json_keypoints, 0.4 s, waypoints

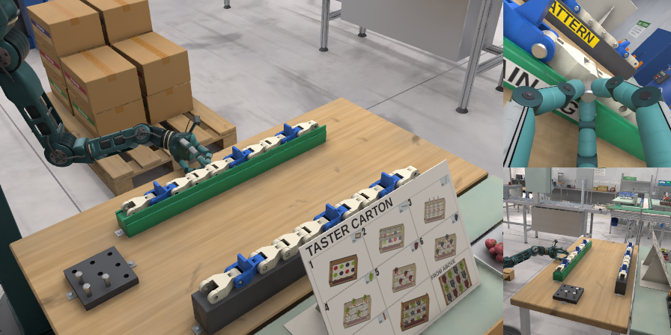R 423 -412 59, -2 -100 1, -98 2 18, 10, tips 0 -12 152, 12 7 152, -12 7 152. Base. Camera -152 -1472 921, 46 66 -59, 80 -60 -4
{"arm": {"points": [425.4, -291.9, 57.8, 437.8, -412.2, 56.4, 408.4, -411.6, 61.7], "thumb": [0.0, -12.2, 151.9], "index": [11.9, 6.9, 151.7], "middle": [-11.9, 6.9, 152.1]}, "base": [0.0, 0.0, 0.000]}

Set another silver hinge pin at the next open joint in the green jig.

{"arm": {"points": [425.3, -292.8, 57.8, 440.1, -413.1, 55.9, 405.8, -412.4, 62.1], "thumb": [0.0, -14.5, 152.0], "index": [14.9, 8.5, 152.2], "middle": [-13.5, 8.2, 152.2]}, "base": [0.0, 0.0, -0.001]}
